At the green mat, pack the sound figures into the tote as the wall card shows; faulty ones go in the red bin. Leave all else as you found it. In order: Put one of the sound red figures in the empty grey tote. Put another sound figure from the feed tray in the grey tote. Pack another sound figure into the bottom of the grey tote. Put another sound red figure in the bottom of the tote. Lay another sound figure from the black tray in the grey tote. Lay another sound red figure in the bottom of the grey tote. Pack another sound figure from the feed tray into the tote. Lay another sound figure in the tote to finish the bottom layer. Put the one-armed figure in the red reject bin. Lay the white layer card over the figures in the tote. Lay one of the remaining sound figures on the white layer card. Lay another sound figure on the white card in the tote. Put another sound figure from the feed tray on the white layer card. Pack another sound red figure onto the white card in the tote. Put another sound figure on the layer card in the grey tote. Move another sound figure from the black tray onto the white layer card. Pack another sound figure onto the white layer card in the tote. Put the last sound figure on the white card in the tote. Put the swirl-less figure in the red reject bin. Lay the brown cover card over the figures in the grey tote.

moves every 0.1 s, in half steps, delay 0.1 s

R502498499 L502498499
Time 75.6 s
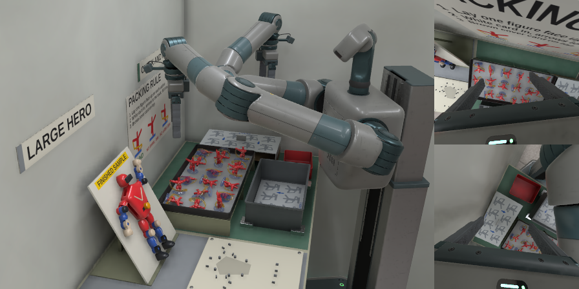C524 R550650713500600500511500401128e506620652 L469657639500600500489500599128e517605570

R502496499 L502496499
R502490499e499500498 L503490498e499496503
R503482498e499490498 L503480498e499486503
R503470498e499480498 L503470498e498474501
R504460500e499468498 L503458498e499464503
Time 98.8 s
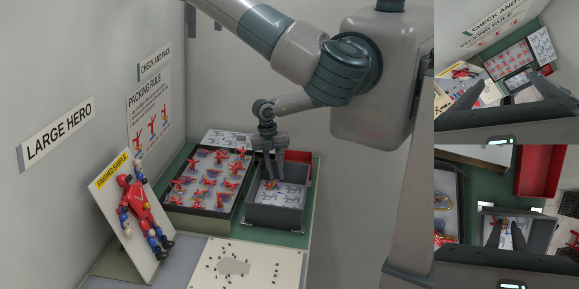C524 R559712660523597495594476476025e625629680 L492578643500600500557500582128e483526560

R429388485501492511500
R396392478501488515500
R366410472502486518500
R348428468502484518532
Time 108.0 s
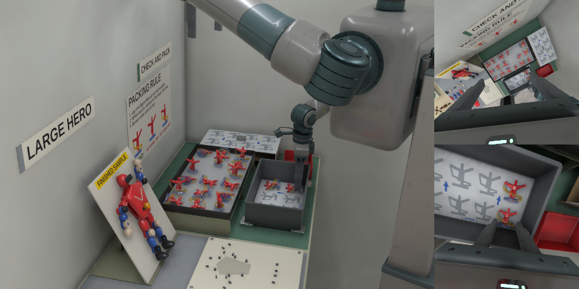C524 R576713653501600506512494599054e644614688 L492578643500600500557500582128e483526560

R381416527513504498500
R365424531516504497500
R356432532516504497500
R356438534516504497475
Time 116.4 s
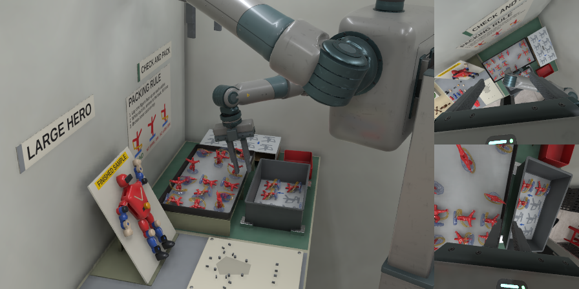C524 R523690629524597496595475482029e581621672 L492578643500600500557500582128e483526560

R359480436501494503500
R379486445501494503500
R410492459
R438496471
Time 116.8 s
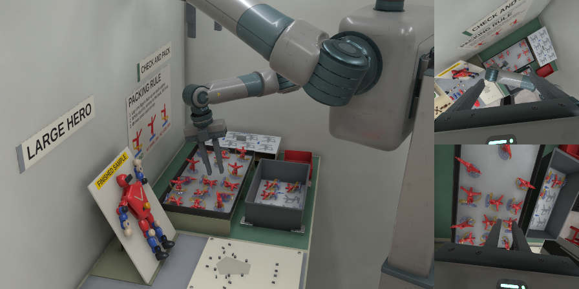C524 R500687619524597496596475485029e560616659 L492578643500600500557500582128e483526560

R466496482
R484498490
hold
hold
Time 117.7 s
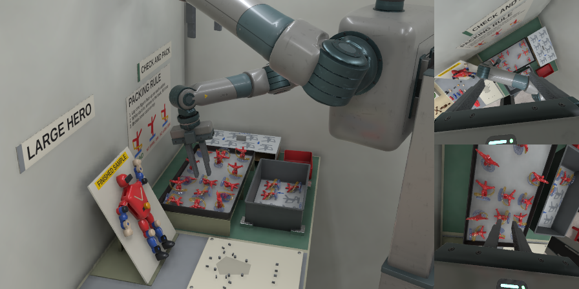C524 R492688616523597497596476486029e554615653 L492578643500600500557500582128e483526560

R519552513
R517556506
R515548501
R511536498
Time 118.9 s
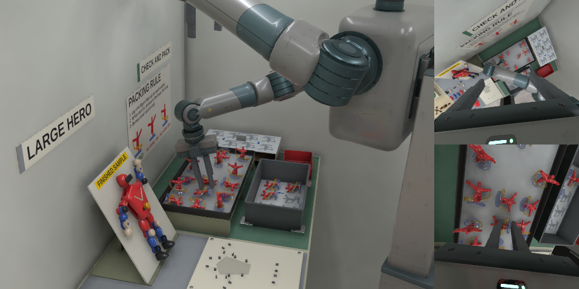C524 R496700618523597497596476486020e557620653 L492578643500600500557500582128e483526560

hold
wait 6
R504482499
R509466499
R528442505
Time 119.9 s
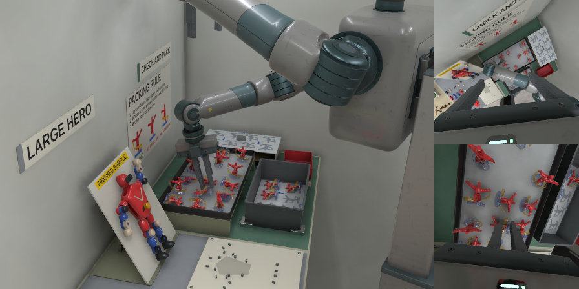C524 R496699618523597497596476486019e558620653 L492578643500600500557500582128e483526560

R555428512500502500500
R594430523500504500500
R629442531
R652462536499506497500
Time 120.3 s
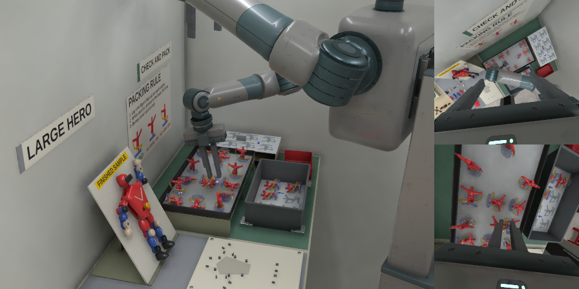C524 R504690620522597497596478485019e562618660 L492578643500600500557500582128e483526560

R664480540499506497500
R668494540499508497500
R670504540
R670510540499506497500
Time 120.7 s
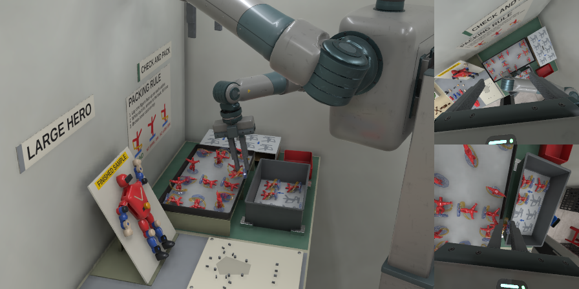C524 R528686627522597496596478482019e581619674 L492578643500600500557500582128e483526560

R668516540499506497500
R666518539499508497500
R659520537
R642520531501506498500
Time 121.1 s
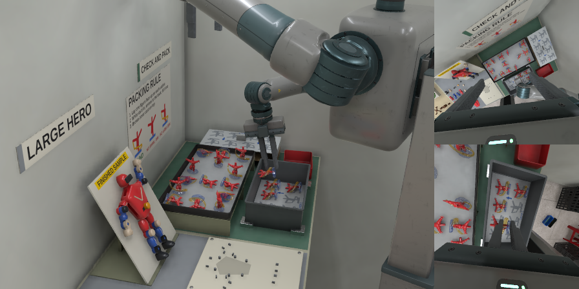C524 R553689633522597495595477479019e605619684 L492578643500600500557500582128e483526560

R620518526
R589514517
R561510512
R536506506
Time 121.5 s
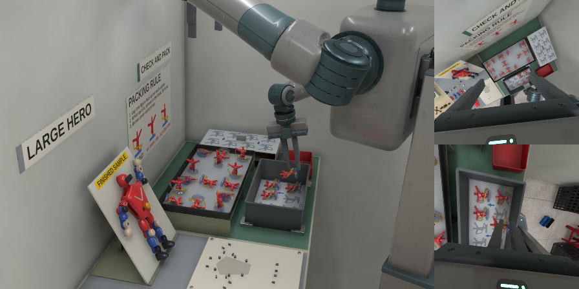C524 R571692637522597494594477477019e624617688 L492578643500600500557500582128e483526560

R518502502501500498500
hold
hold
hold
R501512498
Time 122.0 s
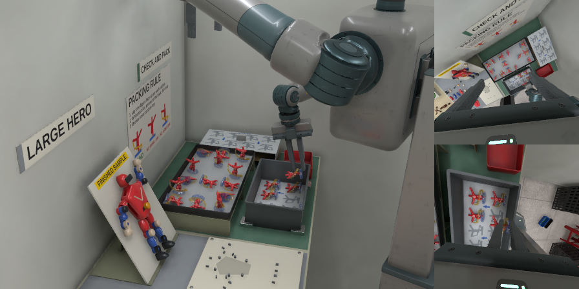C524 R574693638523597494594476477019e628616688 L492578643500600500557500582128e483526560

R499528497
R499556497e497518491
R499576497e496526486
R501586498
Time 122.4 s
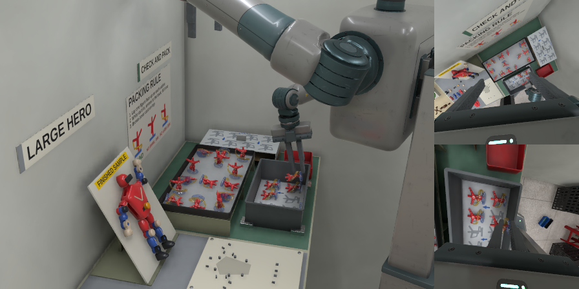C524 R574696638524597494594476477019e628617688 L492578643500600500557500582128e483526560

R501584498
R501572496
R501558498
R501542498
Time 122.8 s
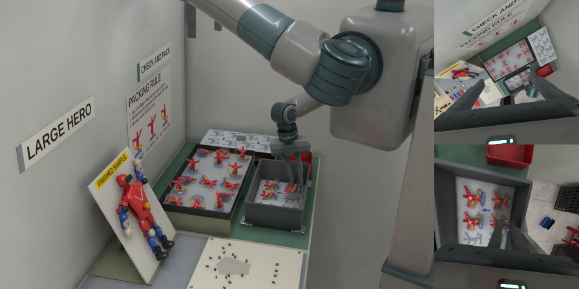C524 R574709638524597494594476477019e628622685 L492578643500600500557500582128e483526560

R501528498
hold
R499506497500500500510
R501502498500500500506
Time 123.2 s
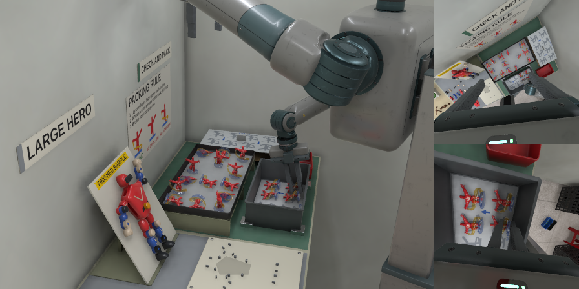C524 R574715638523597494594476477019e628624683 L492578643500600500557500582128e483526560

hold
hold
hold
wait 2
R501480496
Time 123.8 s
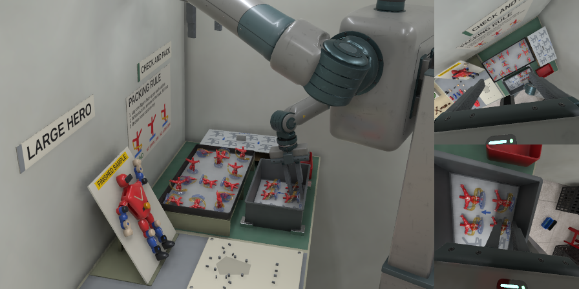C524 R574715638523597494594476477025e628625683 L492578643500600500557500582128e483526560

R497464495
R479444482499498502500
R453436465501494504500
R416432442499488508500e414504492
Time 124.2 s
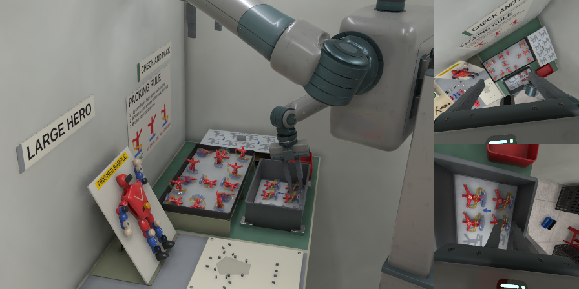C524 R573710637523597494594476477025e628623684 L492578643500600500557500582128e483526560

R388434424498480512500e384512480
R369438414499474515500e364514471
R361442407499472515500e357514460
R357446403499470516500e354510451
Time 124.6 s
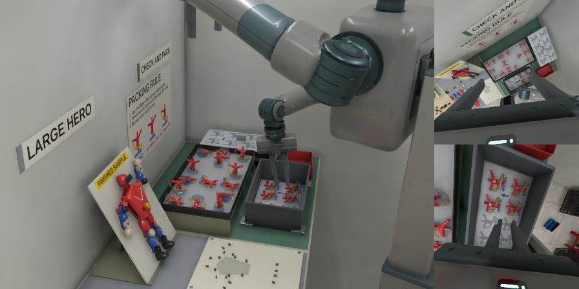C524 R556701627518598496597482487025e614625682 L492578643500600500557500582128e483526560

R357448403501470517503e354506445
R357450403501470517500e354500438
R358450402501470517500e356494433
R357452403501470517500e360486427
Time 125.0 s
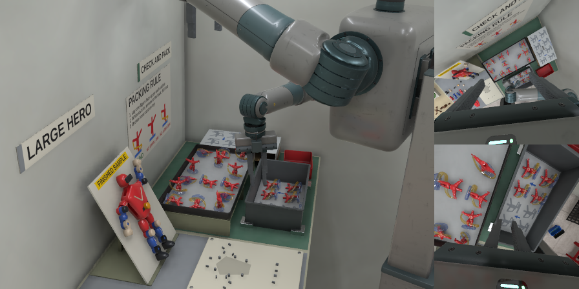C524 R535693613510599498599490502028e591626674 L492578643500600500557500582128e483526560

R361454405503472516500
R375460414502476513500
R394464426502482511500
R421472446501488509500
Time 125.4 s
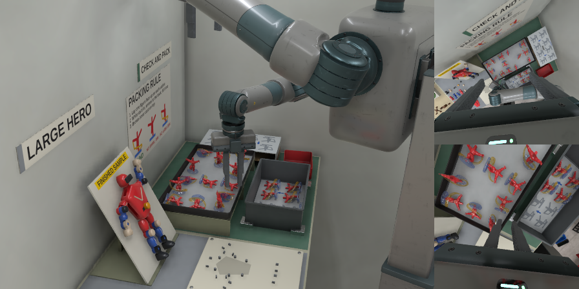C524 R514687599503600500599497517028e571624663 L492578643500600500557500582128e483526560

R448480461
R470488477
hold
hold
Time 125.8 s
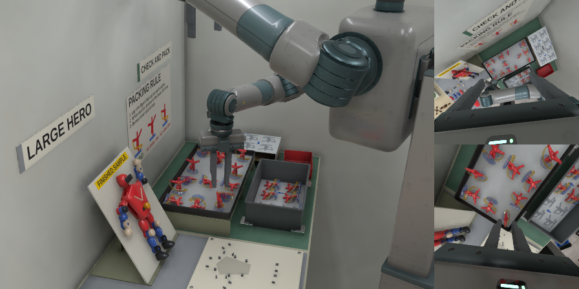C524 R505684593500600500598500521028e562622656 L492578643500600500557500582128e483526560

hold
hold
R503512499
R503526499
R503546499
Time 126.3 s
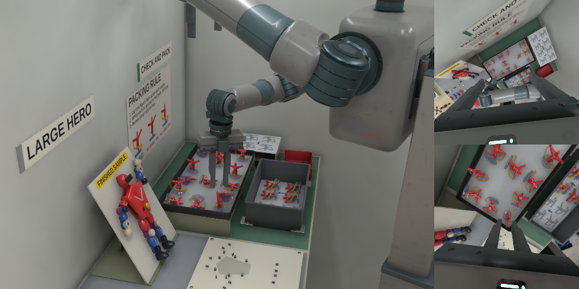C524 R505684593500600500598500521028e561622656 L492578643500600500557500582128e483526560

R501558498500498500500
R501560498
R501554498
R501540498
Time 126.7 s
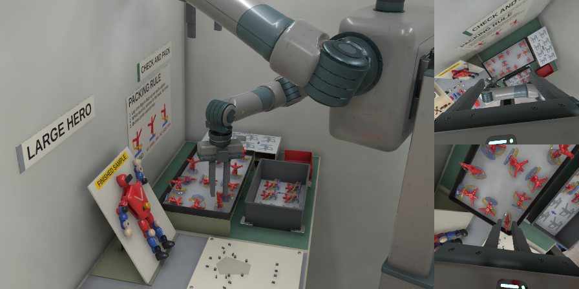C524 R505693593500600500598500521028e563625654 L492578643500600500557500582128e483526560

R503528499
hold
hold
hold
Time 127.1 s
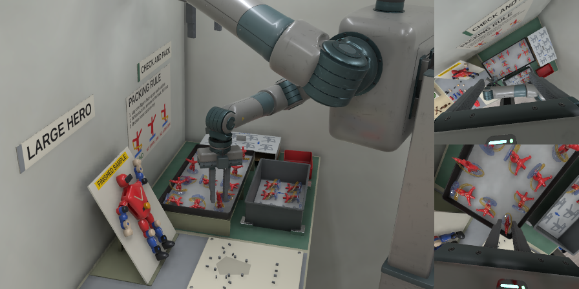C524 R505698593500600500598500522028e564628653 L492578643500600500557500582128e483526560

hold
R501498498500500500482
hold
hold
hold
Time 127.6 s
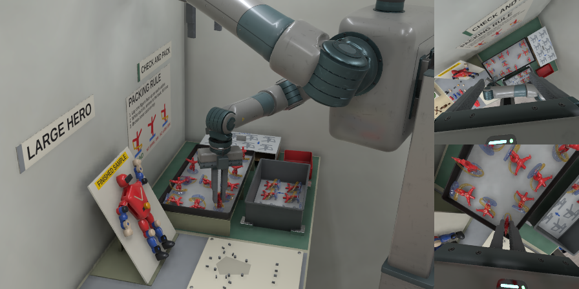C524 R505698593500600500598500522014e564628653 L492578643500600500557500582128e483526560

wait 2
R501480498500496500500
R501464498499488502500
R502448501497464508500
R501444503494436513500
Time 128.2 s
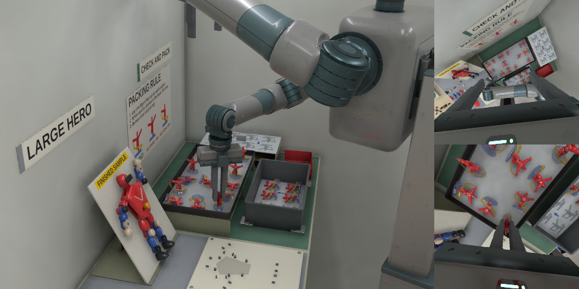C524 R505695593499600500597501525014e564627654 L492578643500600500557500582128e483526560

R503446505492412516500
R504450508493398521500e513440561 L503500497500500500460
R506454508496392524500 L501512490500498500460
R507456511497390527500 L499532483501496496460
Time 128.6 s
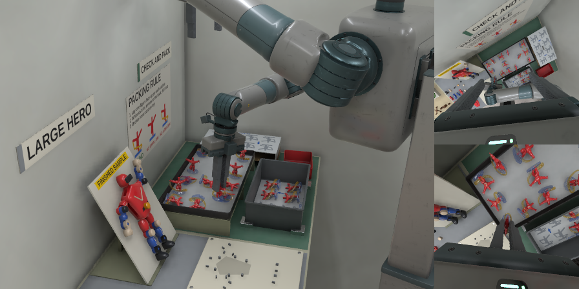C524 R505687594492600495577510563014e565620661 L492578643500600500557500582128e483526560

R508458513501388528500 L504566470506486489500
R509460516503388528500 L510600459511472479500
R509462518506390532500 L518624453515456467500
R511462518509390535500e541442560 L525636451517446457463
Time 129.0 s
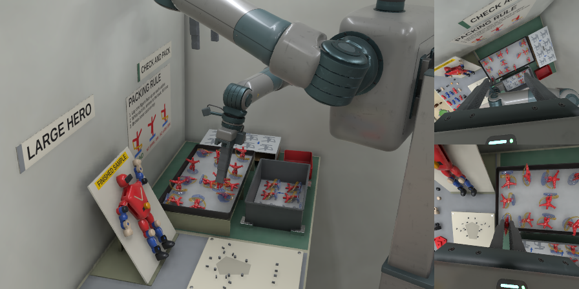C524 R506681596482598487527517595014e569612670 L493589640505600503550494586088e477531555

R510464520513392538500e542440558 L531638451515440450500
R514464522514392539500 L536634451514438446500
R515466524516394539500 L536628451511438442500e435632392
R516468527520396541500 L533622452507440441500
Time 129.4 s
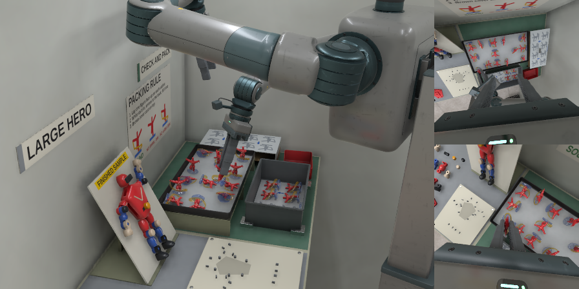C524 R507676600473594480469511594014e575603679 L497610633527595516518478596062e463549540

R516470527521396543500e554444548 L529618451501444439500
R516472527525398546500e554440546 L527614452500446439500
R516472529526400547500 L523608451496448437500
R518472529530400550500 L521604450494450437500
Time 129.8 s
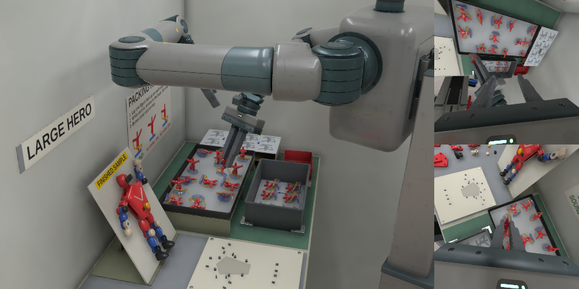C524 R509671604464589474425489565014e583595687 L501628626548583529481477596062e456568524

R517474531531402551500 L520600448491454434500
R517474531535404554500e554442533 L516598446489458433500
R518476529537408554500 L514594446486462434500
R518478529537412554500 L510588446488466437500
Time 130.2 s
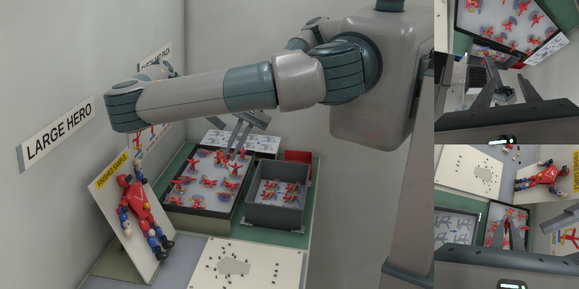C524 R511668609455583467411458516014e592586693 L504643618565564540453493588062e456589508

R520480530534422549500 L505584449488474447500
R520482530532434542500 L499576453490480461500
R518484527525450532500 L498562463493488477500
R517488525518466523500 L497546472
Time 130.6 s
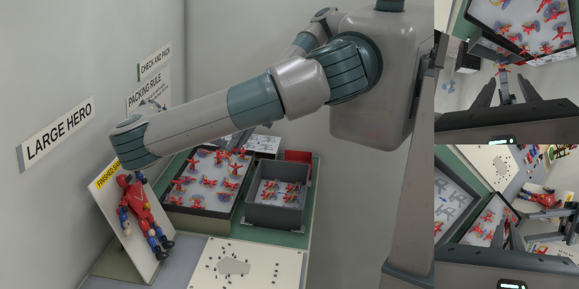C524 R514665614449577462426438473014e600579696 L504656611575548546442513581062e460605497

R511492516 L498528482
R508494509 L501514490501500498500
hold
R502498501
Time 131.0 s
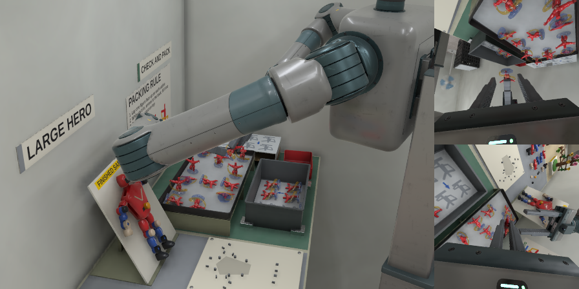C524 R516664616447575461435435462014e604575698 L504661608576546547441516579062e462610494

hold
L501498498
L503498499
L513504506
L525512513
L541522522
